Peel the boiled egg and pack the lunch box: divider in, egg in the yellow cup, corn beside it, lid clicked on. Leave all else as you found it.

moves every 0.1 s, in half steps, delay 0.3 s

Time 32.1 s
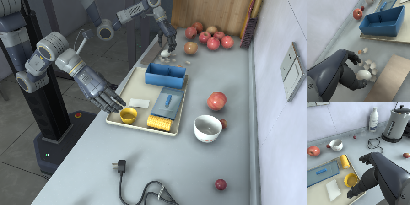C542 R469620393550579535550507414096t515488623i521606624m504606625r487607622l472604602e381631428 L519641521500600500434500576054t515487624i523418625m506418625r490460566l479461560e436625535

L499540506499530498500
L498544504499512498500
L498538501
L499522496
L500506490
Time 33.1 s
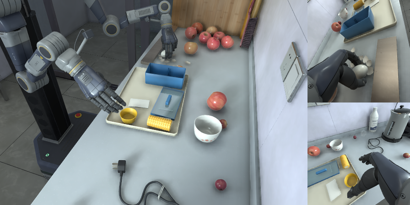C542 R469620393550579535550507414096t515488623i521606624m504606625r487607622l472604602e381631428 L520651522500600500472500596047t515484624i523422625m506422625r490460566l479461559e444621540

L506480474
L506482474
L507484471
L506486469
L508488468
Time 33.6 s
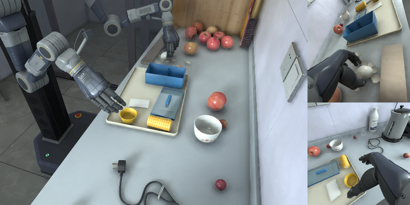C542 R469620393550579535550507414096t515488623i521606624m504606625r487607622l472604602e381631428 L522647516500600500472500596047t515484624i523422625m506422625r490460566l479461559e446620538

L508490468
L505492475
L500488493
L495482513500500500500
L492484524
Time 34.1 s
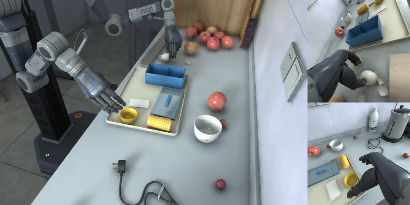C542 R469620393550579535550507414096t515488623i521606624m504606625r487607622l472604602e381631428 L524644508500600500472500596048t515485624i523422625m506422625r490460566l479461559e448618536

L492490524
L493496514
hold
hold
hold
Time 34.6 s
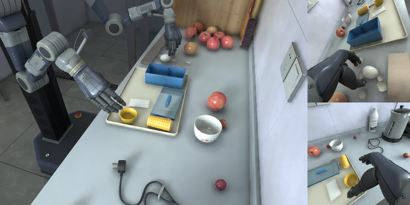C542 R469620393550579535550507414096t515488623i521606624m504606625r487607622l472604602e381631428 L523641512500600500472500596048t515485624i523422625m506422625r490460566l479461559e449618537

hold
hold
L498498501500482500500t500501500i500498500m500499500
L496500501500460500500
L492502498500438500500
L490502500500420500500
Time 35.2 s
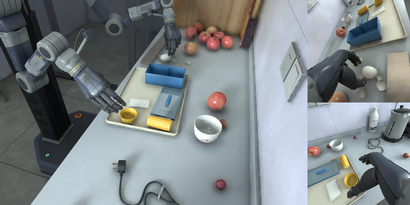C542 R469620393550579535550507414096t515488623i521606624m504606625r487607622l472604602e381631428 L523641512500600500472500596048t515485624i523422625m506422625r490460566l479461559e449618537

L490500500500410500500
L490500500500406500500
L492502498500406500500
L492502498500406500500
L493502500500406500500
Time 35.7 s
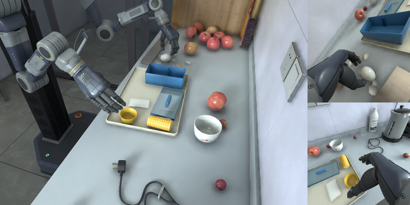C542 R469620393550579535550507414096t515488623i521606624m504606625r487607622l472604602e381631428 L521641512500600500422500563050t515485624i523420625m506421625r490460566l479461559e436626532

L491502501500406500500
L491506501500412500500
L493512500502424499500
L496524501502454499500
L498534501t500496500i500504500m500503500
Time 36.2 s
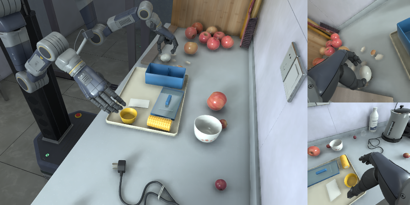C542 R469620393550579535550507414096t515488623i521606624m504606625r487607622l472604602e381631428 L519642512500600499402500480050t515485624i523420625m506421625r490460566l479461559e428628527

L498526501t500495500i500505500m500504500
Lt500495500i500505500m500504500
L498500501t500496500i500499500m500504500
Lt500499500i500501500m500499500
Lt501492499i500505500m500502500r500500498l500500499
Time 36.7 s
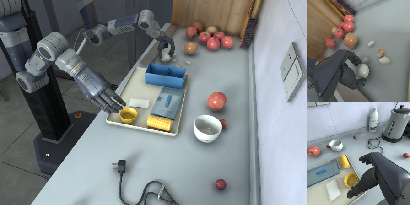C542 R469620393550579535550507414096t515488623i521606624m504606625r487607622l472604602e381631428 L519648512500600500416500446044t515482624i523423625m506424625r490460566l479461559e428628524

Lt502481496i499512498m500508498r500500497l500500498
Lt503470491i499517496m500514496r500500497l500500497
Lt503471491i498518496m500512496r500500497
L497506499t503474492i498518496m500512496r500500497l501499498
L497514499t502485496i498513497m500506498
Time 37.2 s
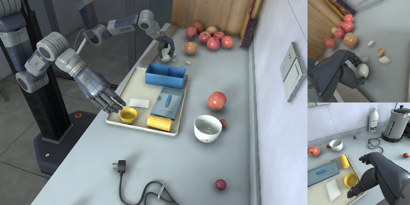C542 R469620393550579535550507414096t515488623i521606624m504606625r487607622l472604602e381631428 L519648512500600500415500447037t515478624i524425626m506428625r490460565l479461558e428628524

L497518499t499509503i501496501m500495502r500500501l500500501
L498510501t498522506i502486503m500490503r500500502l500501502
L498508501t499518505i501491503m500492503l500501503
L498508501t500510502i500497501m500495502r500500502
L497510499r500500502l500500502
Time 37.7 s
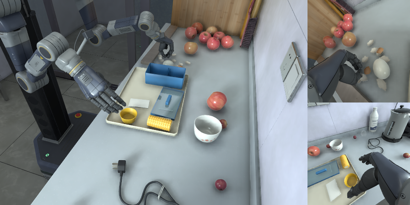C542 R469620393550579535550507414096t515488623i521606624m504606625r487607622l472604602e381632428 L519650512500600500415500447007t516459620i523438623m506437622r490460562l479460556e428628524

L497510499t500504500i500498499m500497500r500500502
Lt500510500i500491500m500490500
L498498501i500491500
hold
Lt500503500
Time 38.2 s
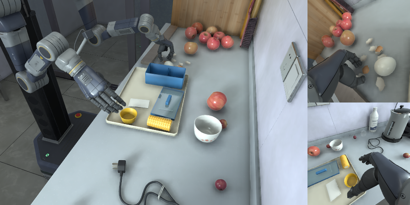C542 R469620393550579535550507414096t515488623i521606624m504606625r487607622l472604602e381631428 L519653512500600500415500447035t515478624i524428625m506428625r490460565l479461559e427629525

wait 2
L498496501
L498494501
L498490501
L500488500
L500484500
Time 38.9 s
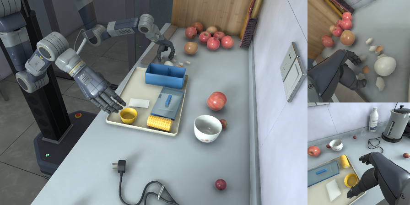C542 R469620393550579535550507414096t515488623i521606624m504606625r487607622l472604602e381631428 L519653512500600500415500447054t515487624i524419625m506419625r490460566l479461559e427629525

L497482499
L498472501
L498464501
L500462500
L500466500e521492503
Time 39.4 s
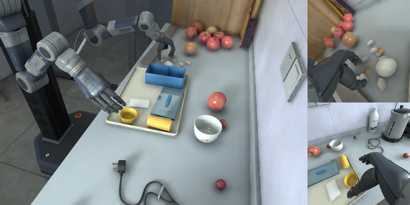C542 R469620393550579535550507414096t515488623i521606624m504606625r487607622l472604602e381631428 L519649512500600500415500447054t515487624i524419625m506419625r490460566l479461559e428628524

L498478501
hold
hold
hold
Rm500499500
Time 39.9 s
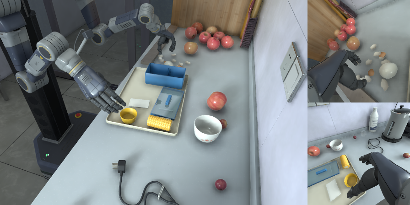C542 R469620393550579535550507414096t515488623i521606624m504606625r487607622l472604602e381631428 L519641512500600500415500447054t515487624i524419625m506419625r490460566l479461559e432627524

Ri498500500m500485500r500492501l500499501
Ri496500500m500453485r500462496l502480507
Ri495500500m501446465r502438471l505448498
Rm502461454r503449450l507439471
Ri498500500m502484466r503477453l505462452
Rl502489465
Rr500500492l500501484
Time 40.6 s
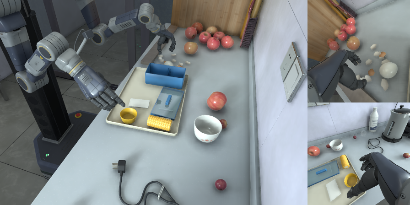C542 R469620393550579535550507414079t515488623i517606624m504559609r487563614l474577609e381631428 L519641512500600500415500447054t515487624i524419625m506419625r490460566l479461559e432627524

hold
R499488503500502500500t500508501i500492501r500500499l500500497 L497490499499502498500
R502468506498504501500t500512502i500489502r500500499 L494474499497506492500
R508444519498510504500t500513501i500487501 L489462498492514481500
R515424536497520507500t500512500i500487500 L484458494487526470500
